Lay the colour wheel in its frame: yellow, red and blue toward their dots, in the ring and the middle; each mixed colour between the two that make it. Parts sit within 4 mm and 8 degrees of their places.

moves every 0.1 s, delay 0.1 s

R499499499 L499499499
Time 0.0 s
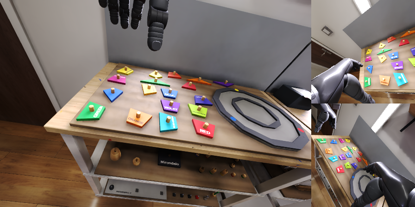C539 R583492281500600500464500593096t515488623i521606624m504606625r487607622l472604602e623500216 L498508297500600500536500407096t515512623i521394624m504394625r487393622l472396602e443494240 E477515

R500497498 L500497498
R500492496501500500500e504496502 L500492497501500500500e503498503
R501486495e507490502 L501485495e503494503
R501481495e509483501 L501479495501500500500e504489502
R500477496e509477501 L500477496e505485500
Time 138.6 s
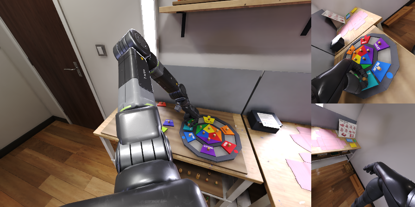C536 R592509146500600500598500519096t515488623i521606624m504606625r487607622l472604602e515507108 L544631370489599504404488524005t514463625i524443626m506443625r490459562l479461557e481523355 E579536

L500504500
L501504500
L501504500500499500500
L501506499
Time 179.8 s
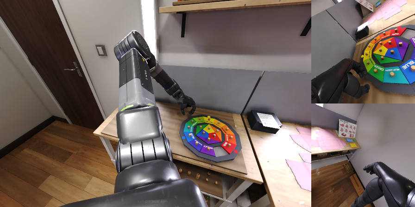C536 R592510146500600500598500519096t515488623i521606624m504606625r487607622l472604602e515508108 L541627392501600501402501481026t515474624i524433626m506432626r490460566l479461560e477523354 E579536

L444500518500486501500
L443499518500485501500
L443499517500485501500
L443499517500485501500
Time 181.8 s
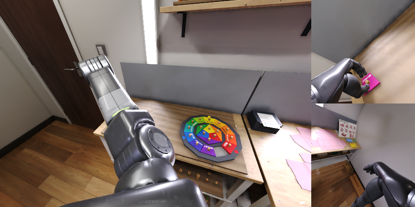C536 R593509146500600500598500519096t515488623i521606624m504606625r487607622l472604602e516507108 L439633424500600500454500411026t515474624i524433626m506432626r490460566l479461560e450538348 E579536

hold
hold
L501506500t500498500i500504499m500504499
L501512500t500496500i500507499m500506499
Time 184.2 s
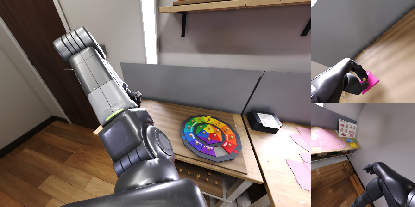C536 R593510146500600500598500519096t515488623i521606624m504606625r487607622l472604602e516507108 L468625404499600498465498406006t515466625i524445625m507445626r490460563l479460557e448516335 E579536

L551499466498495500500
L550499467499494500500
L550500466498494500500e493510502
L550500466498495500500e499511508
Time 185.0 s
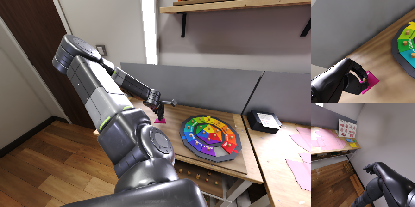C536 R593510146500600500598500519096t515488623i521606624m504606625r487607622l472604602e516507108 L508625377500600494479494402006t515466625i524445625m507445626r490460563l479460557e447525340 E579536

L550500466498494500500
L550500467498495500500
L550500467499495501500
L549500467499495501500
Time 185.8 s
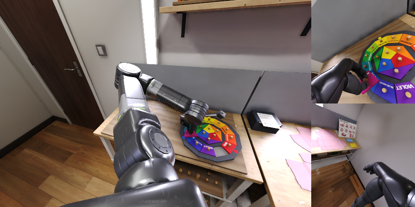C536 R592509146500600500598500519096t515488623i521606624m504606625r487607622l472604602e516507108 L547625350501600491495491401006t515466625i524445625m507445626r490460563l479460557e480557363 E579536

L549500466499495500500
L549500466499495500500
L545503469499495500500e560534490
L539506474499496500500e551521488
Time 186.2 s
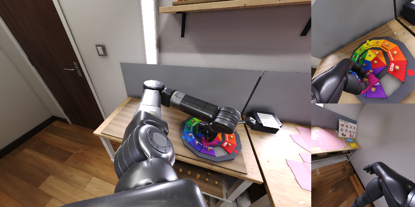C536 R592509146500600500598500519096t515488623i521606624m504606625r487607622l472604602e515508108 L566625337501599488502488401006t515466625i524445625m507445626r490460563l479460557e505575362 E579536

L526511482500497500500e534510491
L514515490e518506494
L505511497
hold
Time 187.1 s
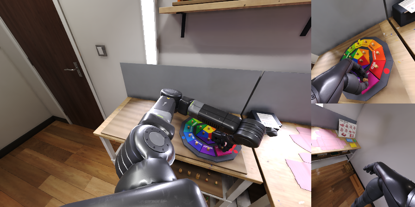C536 R592510146500600500598500519096t515488623i521606624m504606625r487607622l472604602e515508108 L575631330502599488505488401006t515466625i524445625m507445626r490460563l479460557e514579359 E579536

L500500501
hold
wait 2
L500502501498500502500
L500504501496500504500
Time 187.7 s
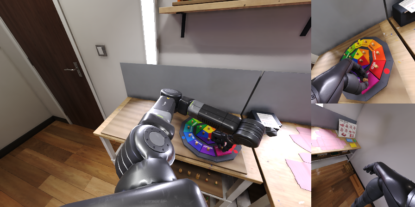C536 R592510146500600500598500519096t515488623i521606624m504606625r487607622l472604602e515508108 L575631330502599488505488401006t515466625i524445625m507445626r490460563l479460557e514579359 E579536

L500506501497500504500
L501507501
L500506503
L500503504
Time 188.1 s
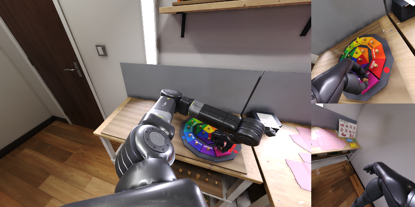C536 R592510146500600500598500519096t515488623i521606624m504606625r487607622l472604602e515508108 L575634331498599485506485401006t515466625i524445625m507445626r490460563l479460557e514579359 E579536

L499501504501500500500
L500500502502500500500
L500502499507500501500
L501503496511500502500
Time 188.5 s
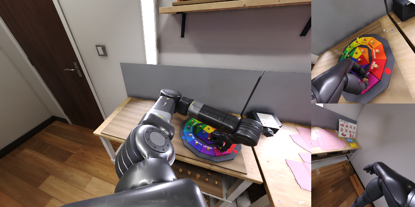C536 R592510146500600500598500519096t515488623i521606624m504606625r487607622l472604602e515508108 L575634332498599487506487401006t515466625i524445625m507445626r490460563l479460557e515580358 E579536

L501503496509500502500
hold
hold
hold
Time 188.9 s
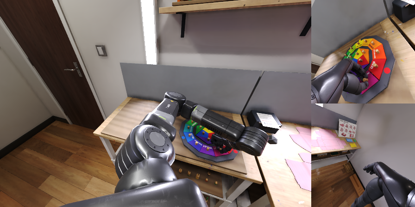C536 R592510146500600500598500519096t515488623i521606624m504606625r487607622l472604602e515508108 L575636331495600497506497400006t515466625i524445625m507445626r490460563l479460557e518582357 E579536

L500500500i500501500
L501501500t500499500i500501500m500501500e501495502
Lt500501500i500499500m500499500e502492502
L501498501t500502500i500498500m500498500
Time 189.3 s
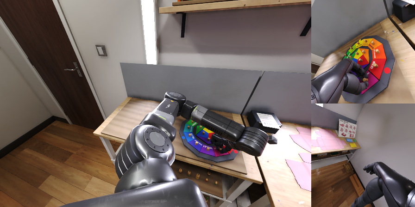C536 R592510146500600500598500519096t515488623i521606624m504606625r487607622l472604602e515508108 L575636331496600497506497400006t515466625i524445625m507445626r490460563l479460557e519580357 E579536

L500491501t500502500i500497500m500497500e502489502
L499483501t500503500i500497500m500497500e501483504
L496473503500502499500t500505500i500494500m500492500r500500501l500500501e497476506
L492467507500505499500t500510500i500489500m500488500r500500502e487475509
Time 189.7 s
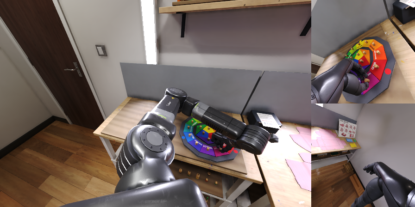C536 R592510146500600500598500519096t515488623i521606624m504606625r487607622l472604602e515508108 L575631332496600497506497400012t515469625i524442625m507442626r490460563l479460557e519574358 E579536

L484463513500508500500t500513500i500485500m500484500l500500502e475475511
L477463518501511500500t500516499i500483500m500483499r500500502
L473465522501513499500t500517499i500482500m500483499
L471468524501515499500t500517500i500483500m500484500
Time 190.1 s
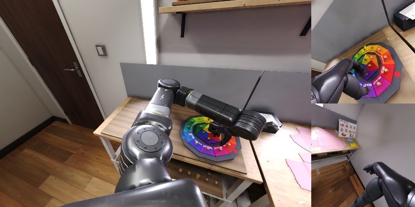C536 R592510146500600500598500519096t515488623i521606624m504606625r487607622l472604602e515508108 L568617337497600498493498400047t515485624i524423625m507422625r490460565l478460559e504565363 E579536

L469474525500516499500t500510500l501501501
L467480526500517499500
L466489527501517499500
L467494527501517499500
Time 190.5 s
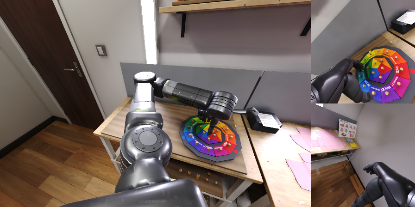C536 R592510146500600500598500519096t515488623i521606624m504606625r487607622l472604602e515508108 L555607347498600499471498404072t515497624i524410625m507409626r490460566l479461560e476557362 E579536

L469494526500516499500
L472490523500514499500
L479490518500511499500
L486491512500507499500
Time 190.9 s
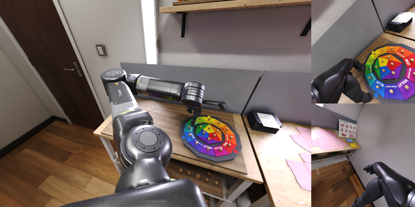C536 R592510146500600500598500519096t515488623i521606624m504606625r487607622l472604602e516507108 L543604357499600500452499412073t515497624i524410625m507409626r490460566l479461560e453551353 E579536

L494495506500504500500
hold
hold
hold
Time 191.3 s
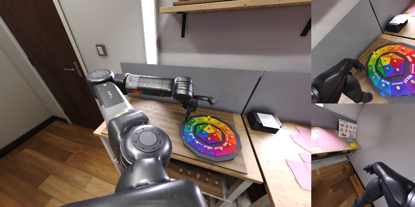C536 R593510146500600500598500519096t515488623i521606624m504606625r487607622l472604602e516507109 L540603360500600500447500415073t515497624i524410625m507409626r490460566l479461560e449551351 E579536

hold
hold
hold
hold
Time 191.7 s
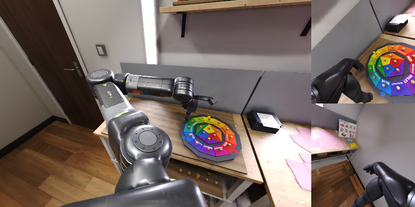C536 R592510146500600500598500519096t515488623i521606624m504606625r487607622l472604602e516507108 L540603360500600500447500415073t515497624i524410625m507409626r490460566l479461560e449551351 E579536

hold
hold
hold
hold
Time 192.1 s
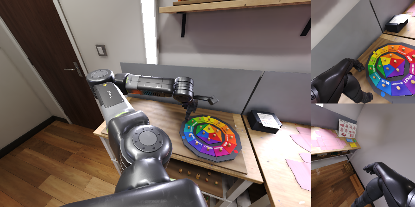C536 R592510146500600500598500519096t515488623i521606624m504606625r487607622l472604602e516507108 L540603360500600500447500415073t515497624i524410625m507409626r490460566l479461560e449551351 E579536

hold
hold
hold
hold
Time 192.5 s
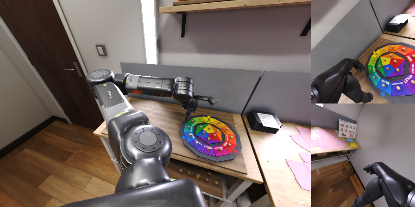C536 R592510146500600500598500519096t515488623i521606624m504606625r487607622l472604602e516507108 L540603360500600500447500415073t515497624i524410625m507409626r490460566l479461560e449551351 E579536

done
